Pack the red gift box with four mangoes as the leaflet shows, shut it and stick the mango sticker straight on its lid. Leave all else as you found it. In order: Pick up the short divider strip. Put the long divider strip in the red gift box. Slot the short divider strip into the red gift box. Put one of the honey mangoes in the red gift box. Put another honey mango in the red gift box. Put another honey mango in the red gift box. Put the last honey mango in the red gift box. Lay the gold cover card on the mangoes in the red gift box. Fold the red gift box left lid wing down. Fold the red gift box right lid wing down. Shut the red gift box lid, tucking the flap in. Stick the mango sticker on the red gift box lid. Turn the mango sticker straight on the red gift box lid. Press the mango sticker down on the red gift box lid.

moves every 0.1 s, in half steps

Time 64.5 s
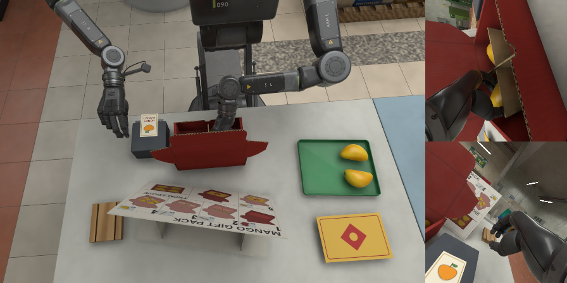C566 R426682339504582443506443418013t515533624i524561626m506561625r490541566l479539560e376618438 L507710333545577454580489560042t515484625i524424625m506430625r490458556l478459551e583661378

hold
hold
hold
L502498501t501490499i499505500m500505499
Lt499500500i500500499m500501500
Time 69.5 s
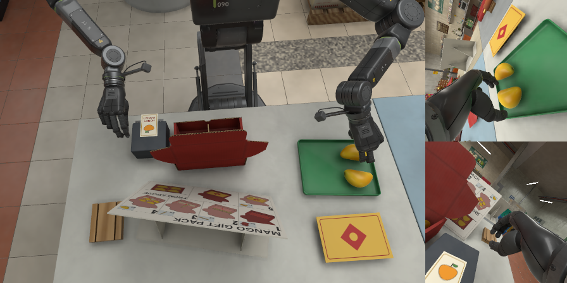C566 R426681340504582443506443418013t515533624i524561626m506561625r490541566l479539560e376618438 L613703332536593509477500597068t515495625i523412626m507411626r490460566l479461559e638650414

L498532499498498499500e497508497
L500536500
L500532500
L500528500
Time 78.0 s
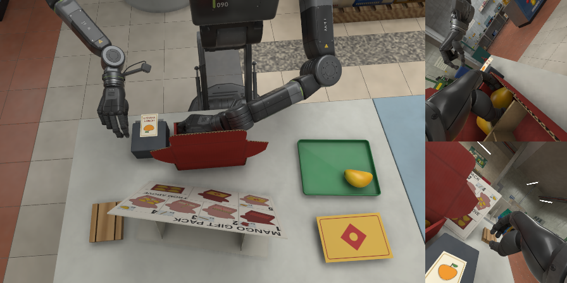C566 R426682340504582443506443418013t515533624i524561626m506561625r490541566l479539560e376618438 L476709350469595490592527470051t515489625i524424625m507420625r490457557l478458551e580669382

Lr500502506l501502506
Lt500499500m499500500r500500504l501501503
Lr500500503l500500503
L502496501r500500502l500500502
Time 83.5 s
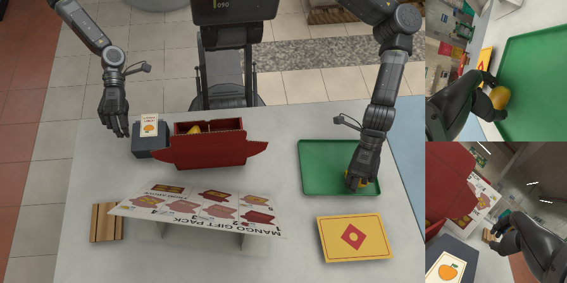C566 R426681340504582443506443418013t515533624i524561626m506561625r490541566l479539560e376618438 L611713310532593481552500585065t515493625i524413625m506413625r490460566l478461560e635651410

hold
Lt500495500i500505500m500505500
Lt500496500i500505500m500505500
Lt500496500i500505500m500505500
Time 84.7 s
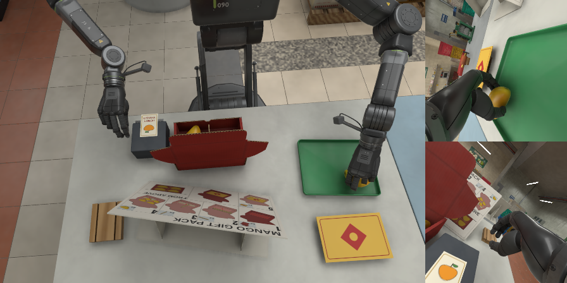C566 R426681340504582443506443418013t515533624i524561626m506561625r490541566l479539560e376618438 L611713310532593481552500585045t515484624i524426625m506423625r490460563l479461557e635651410

L500488500t501480496i499511498m500511497r500500497l501500497
L497474501i499511498
L494462504500502500500m499511498r500500497l500500498
L479452511499504502500r500499497l500500498
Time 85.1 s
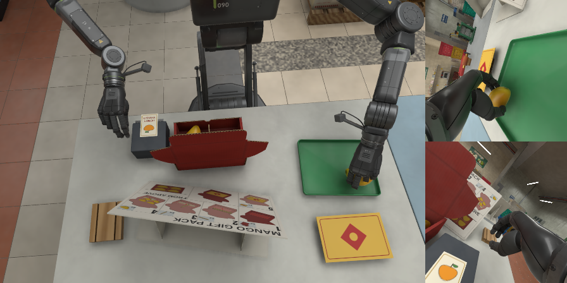C566 R426681339504582443506443418013t515533624i524561626m506561625r490541566l479539560e376618438 L610708310532593480552500585042t516483624i524427625m506424625r490460560l479461554e636649411

L460450521501506503500
L437452529504508506500
L415460538505510508500t500480496r500499498l500499499
L401468546505512510500
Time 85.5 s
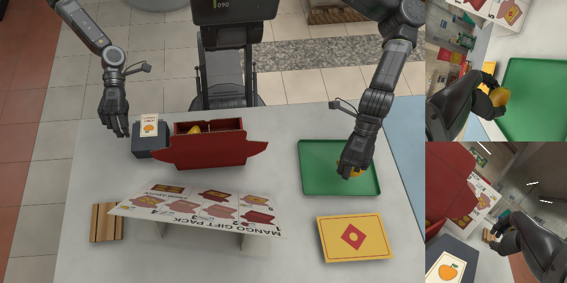C566 R426681340504582443506443418013t515533624i524561626m506560625r490541566l479539560e376618438 L598699316527594480557501582042t516483624i524427625m506425625r490459558l479461553e638647411

L395474550505512508500
L394480553505512508500m500510497r499499499l500499499
L392482553505512510500e489504485
L394484553505512510500e484504479
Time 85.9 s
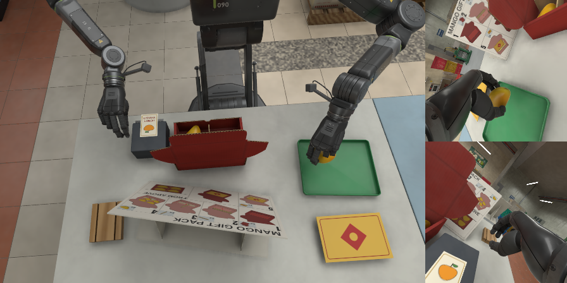C566 R426681340504582443506443418013t515533624i524561626m506561625r490541566l479539560e376618438 L575695326519596481564502577042t515483624i524427625m506425625r490458556l478459551e636648409

L394484553505514508500
L394484553505514508500
L396482552505514510500
L393482551504514512500
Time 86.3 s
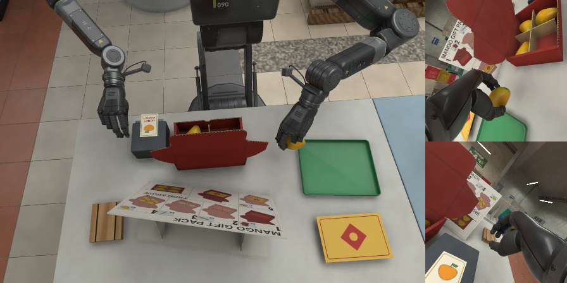C566 R426682340504582443506443418013t515533624i524561626m506560625r490541566l479539560e376618438 L552691338511598483571504570042t515483624i524428625m506425625r490458556l478459551e631651403

L393482549505514510500
L392484542506516511500
L388486536506516511500e438516448
L390492530506514511500
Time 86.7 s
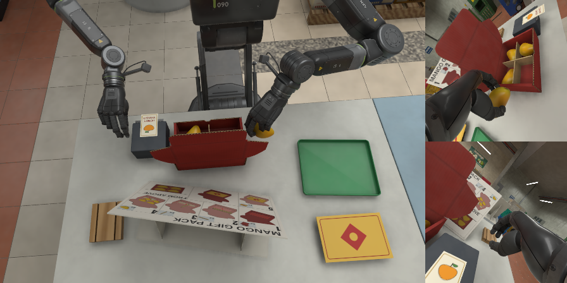C566 R426682340504582443506443418013t515533624i524561626m506560625r490541566l479539560e376618438 L528689347501599486578508562042t515483624i524428625m506425625r490458556l478459551e620655394

L392498525505514510500
L405506519503512510500
L424512514503510508500
L447516510502506505500
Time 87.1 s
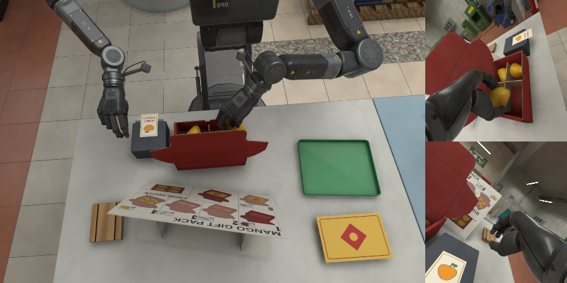C566 R426682340504582443506443418013t515533624i524561626m506561625r490541566l479539560e376618438 L507690351494599490583511555042t515483624i524428625m506425625r490458556l478459551e605660386

L474514505
L490510503
L500502500499500502500
L502498501
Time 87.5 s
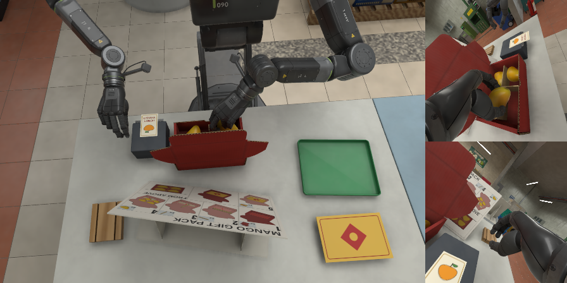C566 R426681340504582443506443418013t515533624i524561626m506561625r490541566l479539560e376618438 L503692352493599490583511555042t515483624i524428625m506425625r490458556l478459551e602662386

hold
hold
L500502500
L500506500501498503500
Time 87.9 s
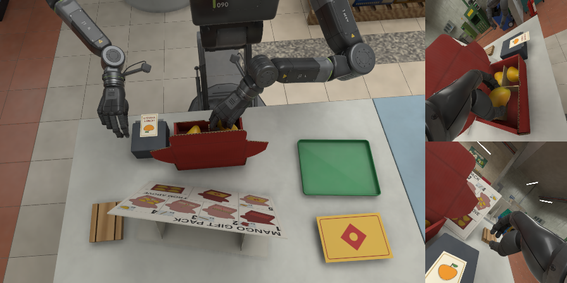C566 R426682340504582443506443418013t515533624i524561626m506561625r490541566l479539560e376618438 L503693352493599490583512555042t515483624i524428625m506425625r490458556l478459551e603662386

L502512501501496503500
L502518501503494503500
L502526501
L500530500501496503500
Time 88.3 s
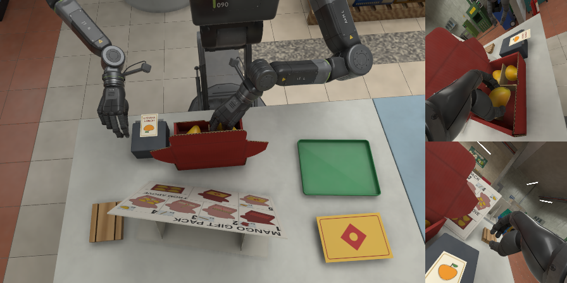C566 R426682340504582443506443418013t515533624i524561626m506561625r490541566l479539560e376618438 L503697352491599491581513557042t515483624i524428625m506425625r490458556l478459551e603665388

L502534501
L502534501
L503530499
L503528499
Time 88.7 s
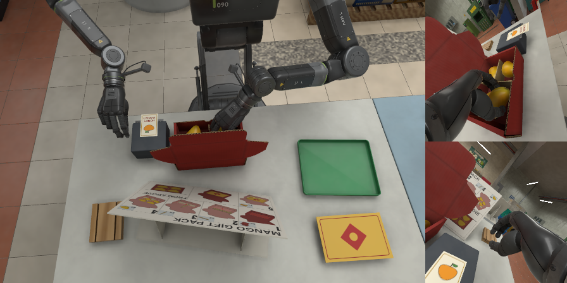C566 R426682340504582443506443418013t515533624i524561626m506560625r490541566l479539560e376618438 L502705351490599491580513558042t515483624i524428625m506425625r490458556l478459551e602669390

L502524501
L502522501e499504502
L502514501
L502506501
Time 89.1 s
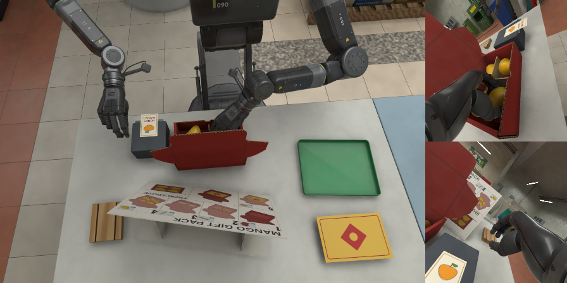C566 R426682340504582443506443418013t515533624i524561626m506561625r490541566l479539560e376618438 L502709351490599491580513558042t515483624i524428625m506425625r490458556l478459551e603670391

hold
hold
hold
Lt500490499i499505500m500505499
Lt500499500i500501500m500501500
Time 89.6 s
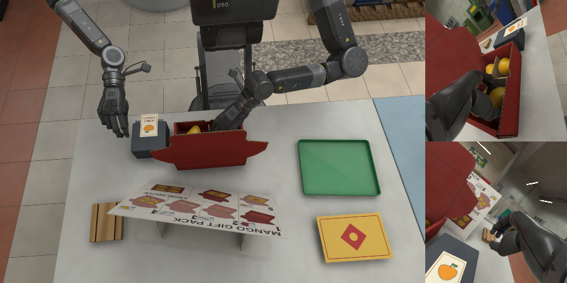C566 R426681340504582443506443418013t515533624i524561626m506561625r490541566l479539560e376618438 L502709352490599491580513558042t515483624i524427625m506425625r490458556l478459551e603671391

Lt500501500i500499500m500499500
Lt500501500i500498500m500498500
Lt500502500i500497500m500497500
L503500499t500503500i500497500m500497500
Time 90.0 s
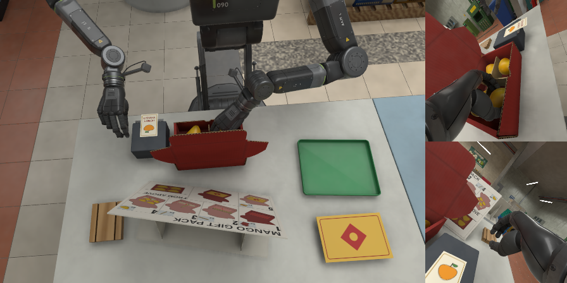C566 R426681340504582443506443418013t515533624i524561626m506561625r490541566l479539560e376618438 L502709352490599491580513558047t515486624i524425625m506422625r490458556l478459551e603671391

hold
Lt500501500i500497500r500501502l500501502
L502496501
L502490501i500498500
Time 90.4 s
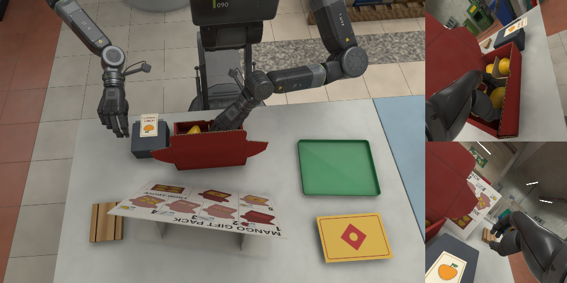C566 R426682340504582443506443418013t515533624i524561626m506561625r490541566l479539560e376618438 L502709351490599491580513558051t515487624i524422625m506421625r490459558l478460553e603671391

L502478501
L502466501r500500502l501500501
L509452504502498501500t500499500r500501504l501501502
L519442505502492501500i500499500r500501504l501502503
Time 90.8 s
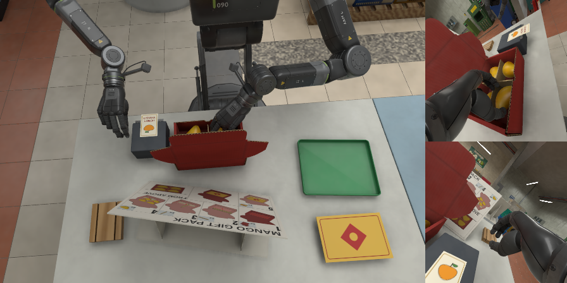C566 R426682340504582443506443418013t515533624i524561626m506561625r490541566l479539560e376618438 L504701352490599492579513559051t515487624i524421625m506421625r490460561l478461555e603668390

L538440508501484503500r500501504
L559442508502476505500r500499503l500500502
L578454502500470506500r500500502l501500502
L592466495496466505500r500500502
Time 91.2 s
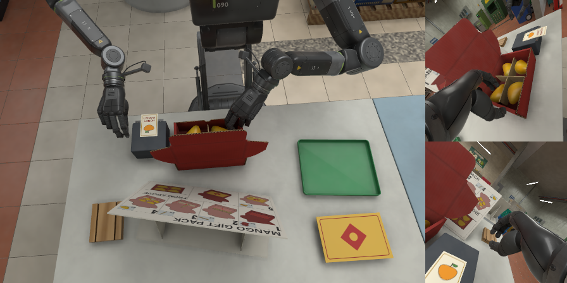C566 R426681340504582443506443418013t515533624i524561626m506561625r490541566l479539560e376618438 L517690353488599489567516573051t515487624i524420625m506421625r490460564l479462558e612665393

L601480483491464507500l501500502
L602490469486464508500e569488561
L598498456484468509500r500500501l500499501
L595504447479470509500l500499501
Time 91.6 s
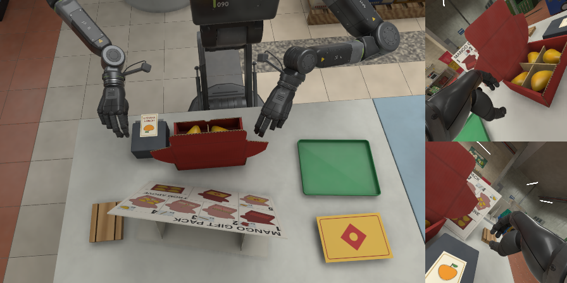C566 R426681340504582443506443418013t515533624i524561626m506560625r490541566l479539560e376618438 L537688345487596476545527585051t515487624i524420625m506421625r490460566l479461559e626663406

L594512440477470508500
L592514434477470508500
L587514430477470508500
L584516427475472510500
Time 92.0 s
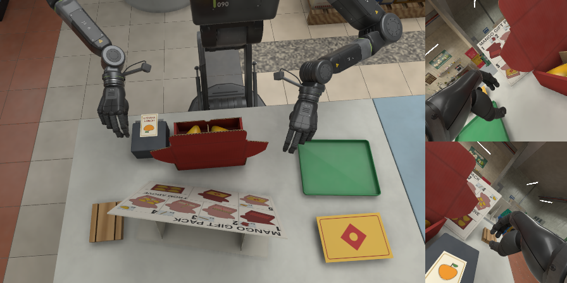C566 R426681340504582443506443418013t515533624i524561626m506561625r490541566l479539560e376618438 L554691332487591460527542587051t515487624i524420625m506421625r490460566l479461560e632664417

L579518423476472508500
L575522422476470506500e484534513
L571526420477468504500
L572532418478468500500
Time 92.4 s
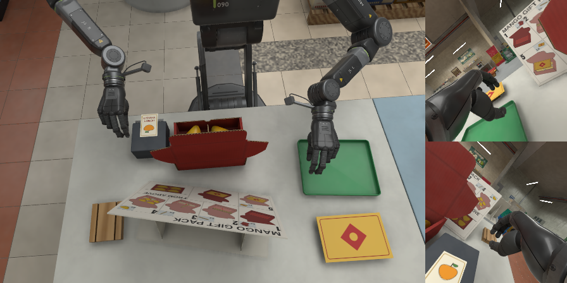C566 R426681340504582443506443418013t515533624i524561626m506560625r490541566l479539560e376618438 L571695316494582443506557582051t515487624i524420625m506421625r490460566l479461560e630671421

L570536418479470498500
L569540420479470498500
L569544421480470497500e433550479
L564544422481472495500e428542470
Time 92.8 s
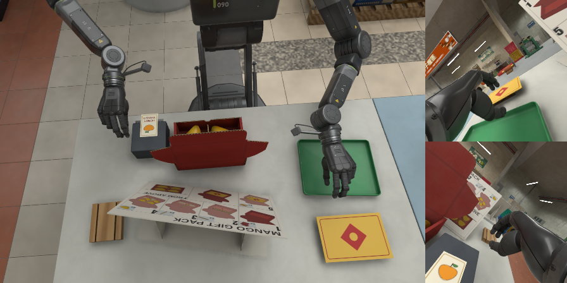C566 R426681340504582443506443418013t515533624i524561626m506561625r490541566l479539560e376618438 L588704296510572432489569571051t515487624i524420625m506421625r490460566l479461560e618681418

L558540426482476495500
L546536436486482497500
L532528450490488498500
L518516464
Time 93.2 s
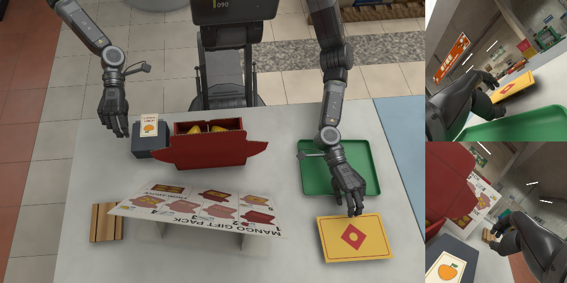C566 R426682340504582443506443418013t515533624i524561626m506561625r490541566l479539560e376618438 L597711284519566428483575564050t515485624i524420625m506421625r490460566l479461560e605686411

L508510479
L504500491
L501498498500498500500
hold
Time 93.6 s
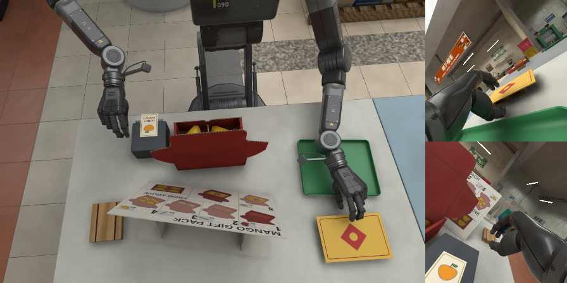C566 R426681340504582443506443418013t515533624i524561626m506561625r490541566l479539560e376618438 L598712282520566428483575564051t515486624i524420625m506421625r490460566l479461560e602686408

hold
Lt500497500i500503500m500503500
Lt500491500i500508500m500509500
L501500498t500488500i500512500m500512500
L501502496t500489500i500511500m500510500
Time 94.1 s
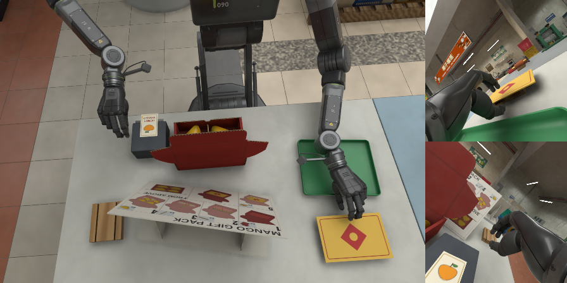C566 R426682340504582443506443418013t515533624i524561626m506561625r490541566l479539560e376618438 L598712282520566428483575564035t515479625i524428625m506429626r490460566l479461560e602686408

L503504497498500499500t501496499i500502499m500502499r500500499l500500499
L503504497t500501500i500502500m500502500r500500499l500500499
L503504497t500501500m500501500r501500500l501500500
L501504496499500502500t500492499i499505500m500505499r500500499l500500499
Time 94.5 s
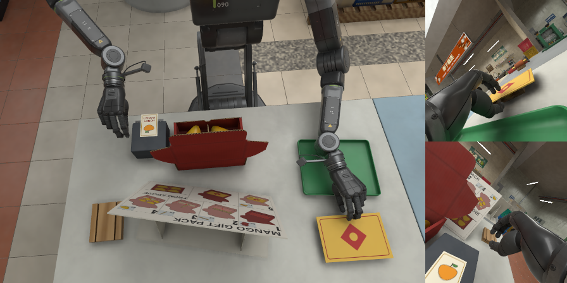C566 R426682340504582443506443418013t515533624i524561626m506561625r490541566l479539560e376618438 L598713281521565427483576563027t515475624i524432625m506433625r490460566l479461559e601686407

L501504496t500498500i500502500m500501500r500500501l500500501
L503504497498500499500t500497500i500502500m500502500r499500500
L504502495t500501501i500499501m500499501r500500501
L503504493497500501500i500499500
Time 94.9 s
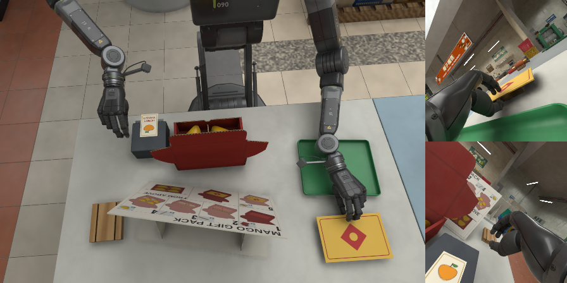C566 R426682340504582443506443418013t515533624i524561626m506561625r490541566l479539560e376618438 L598714280521565427483576562021t515471624i523435626m506435625r490460566l479461560e600686406

L504502489494500500500t500501500m500499500
L505502487493500497500
L506502483493500497500
L506502483490500498500
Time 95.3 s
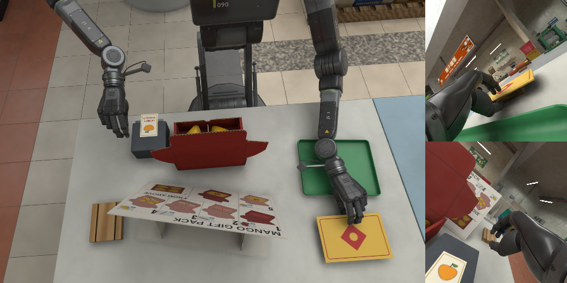C566 R426682340504582443506443418013t515533624i524561626m506561625r490541566l479539560e376618438 L599715277521561424484579559022t515472624i523434625m506434625r490460566l479461560e598685403

L505500487492500499500
L504500491494500498500
hold
hold
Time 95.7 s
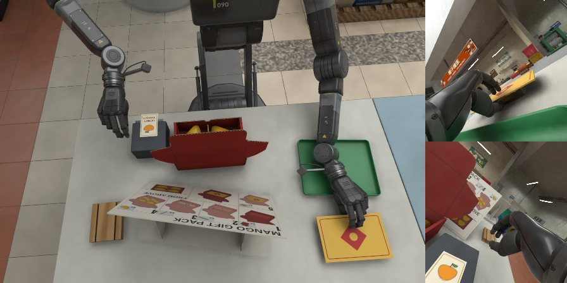C566 R426682339504582443506443418013t515533624i524561626m506560625r490541566l479539560e376618438 L600715275522557421485582555023t515472624i523434625m506434625r490460566l479461560e596683399

hold
Lt500495500i500505500m500505500
hold
Lt500495500i500505500m500505500
Lt500496500i500505500m500505500
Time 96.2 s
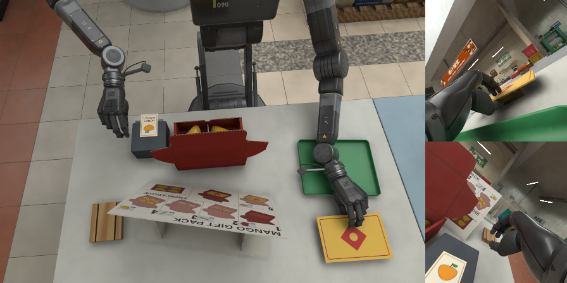C566 R426682340504582443506443418013t515533624i524561626m506560625r490541566l479539560e376618438 L600715275522557421485582555013t515468624i523439625m506439625r490460566l479461560e596683399

Lt500496500i500505500m500505500
Lt500496500i500505500m500505500
L502498501t500498499i500501499m500501499
Lt501492497i499503498m500504497r500500498l500500498
